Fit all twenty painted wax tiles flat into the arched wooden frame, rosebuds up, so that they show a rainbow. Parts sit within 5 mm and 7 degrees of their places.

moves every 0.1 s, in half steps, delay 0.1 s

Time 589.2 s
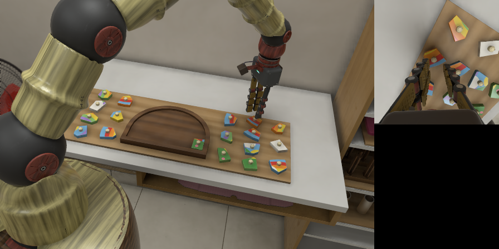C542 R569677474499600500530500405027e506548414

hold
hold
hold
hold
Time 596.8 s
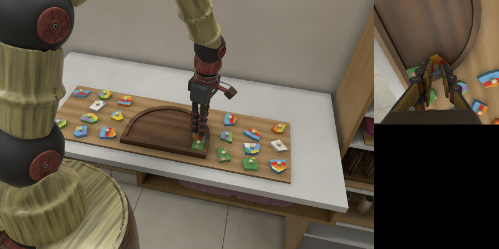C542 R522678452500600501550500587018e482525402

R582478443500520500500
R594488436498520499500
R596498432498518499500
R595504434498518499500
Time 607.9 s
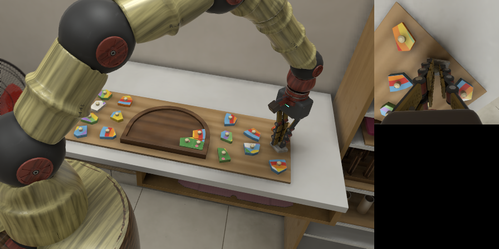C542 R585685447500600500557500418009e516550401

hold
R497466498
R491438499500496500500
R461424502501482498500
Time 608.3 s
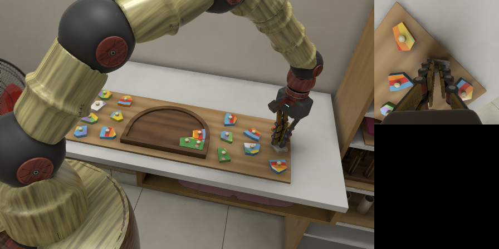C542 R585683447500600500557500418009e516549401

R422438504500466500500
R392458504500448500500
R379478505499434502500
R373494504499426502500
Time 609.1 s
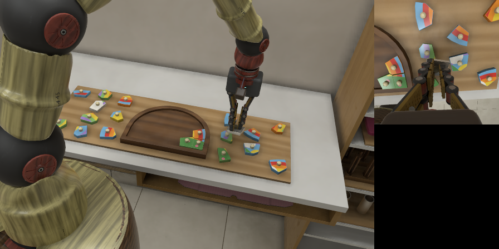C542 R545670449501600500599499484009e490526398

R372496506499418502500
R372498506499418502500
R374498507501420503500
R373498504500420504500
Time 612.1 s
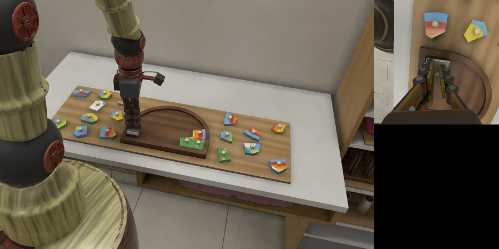C542 R470678453500600500501500600009e455519402

R499510497
R501508498
R499506497
R496504495502500501510
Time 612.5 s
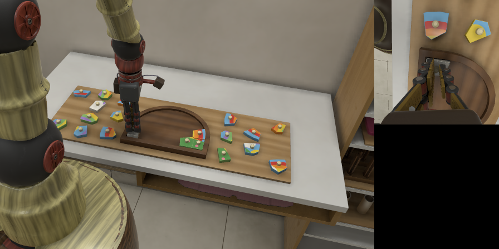C542 R470681453500600500501500600009e456520404

R494500494502500501509
hold
R501496498500500500500
hold
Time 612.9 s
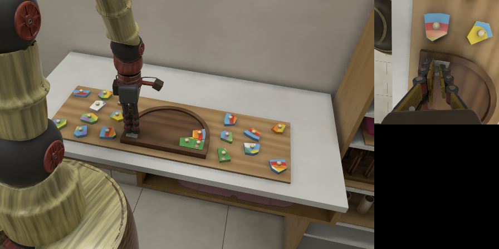C542 R469682452500600500501500600009e455521404

hold
hold
hold
hold
R500478496
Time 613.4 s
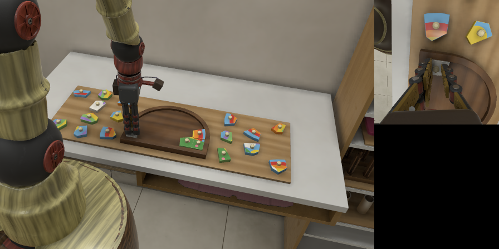C542 R470682452500600500501500600018e455521404

R506458494500502500509
R535454489500516500500
R566466480500534500500
R587480476500552500500
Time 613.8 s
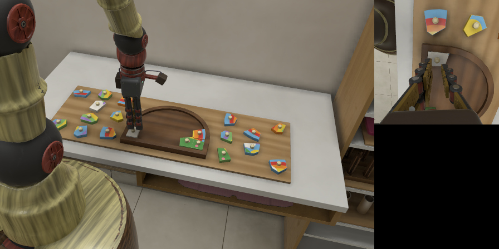C542 R474675451500600500509500600018e455517399

R595488476500564500500
R596496475498570499500
R597498473498570499500
R597498473499570497500
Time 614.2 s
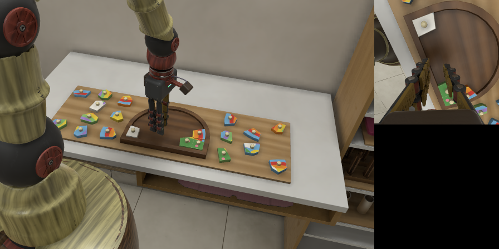C542 R494673446499600500553500585027e464516395

R597498473499570497500
R596498475499572497500
R596498475498572499500
R597500476498570499500
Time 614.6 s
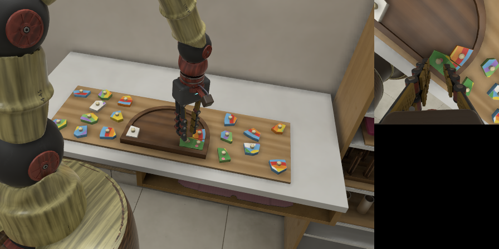C542 R514673441499600501588500548027e474518394

R596506475499570497500
R588514475499566497500
R577518477499560497500
R556522485499548497500
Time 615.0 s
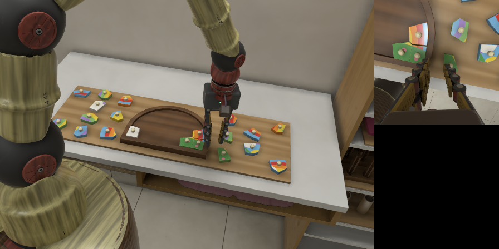C542 R534675436499600501600501501027e485522392

R534520491499534497500
R512512496
R501502498499506497500
hold
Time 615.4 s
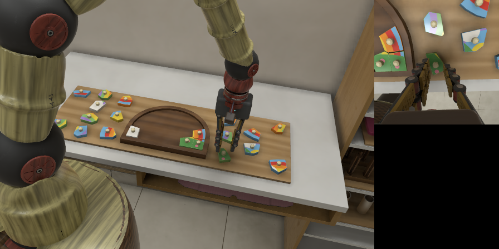C542 R541679434500600500598500480027e491526393

hold
hold
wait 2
R496496500
hold
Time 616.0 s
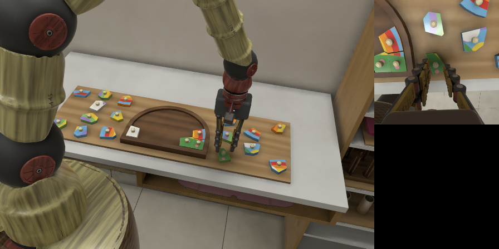C542 R541679434500600500598500479027e491526393

hold
hold
R498516499
R498532499499500502473
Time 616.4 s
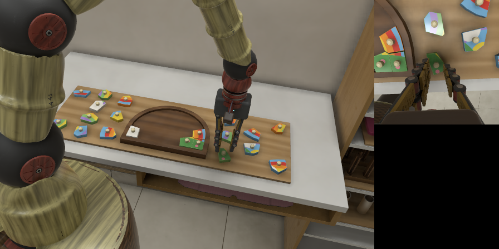C542 R540679434501600500598500480027e491526393

R497530498
R499514502
hold
R497498498
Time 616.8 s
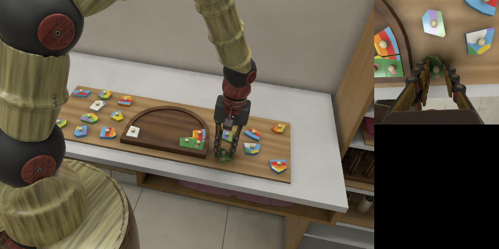C542 R540685435499600499598501480025e494530396

hold
hold
hold
hold
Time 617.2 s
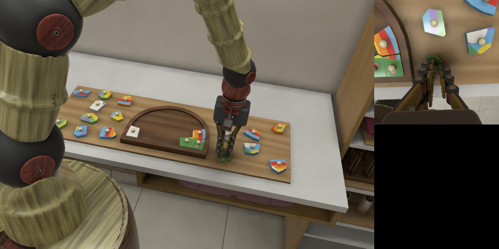C542 R540685434500600500598500480010e494530396

R498468499
R493440500501496498500
R476430504501482498500
R451444507500466500500
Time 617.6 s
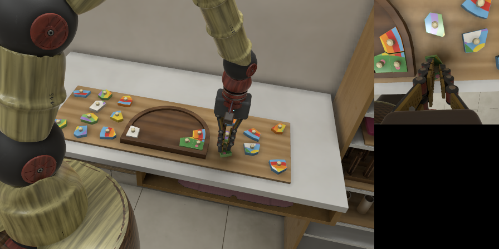C542 R540677435500600500598500482009e491526393

R437460515499448502500
R427476519499434502500
R425488519499426502500
R424494516502424501500
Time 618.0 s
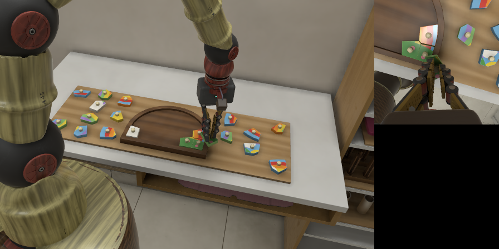C542 R526671438501600500597499523008e481520392

R422498515502424501500
R422502515501424503500
R427508516499430502500
R431512516501440503500
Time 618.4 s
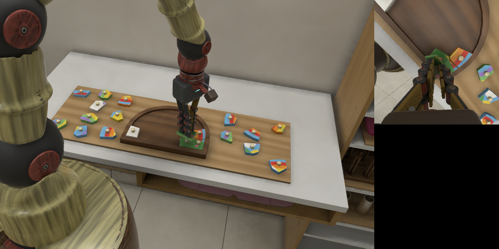C542 R510671442501600500571500571008e473517393

R445516513502454501500
R464518506502468501500
R484512499502484501500
R497502498
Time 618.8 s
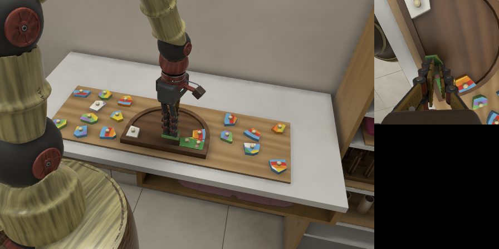C542 R500675444501600500546500589008e469518396

hold
R501496498500500500500
hold
R498498499
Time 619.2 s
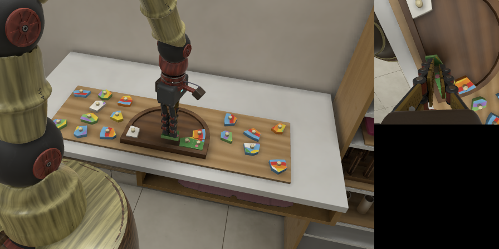C542 R500675444500600500545500589008e469518396

R499502497
R499506497
R501508498
R500510500
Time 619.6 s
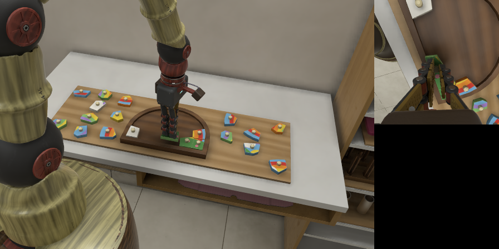C542 R500677444500600500545500589008e469519397

R501510498
R499508497
R499508497
R499510497
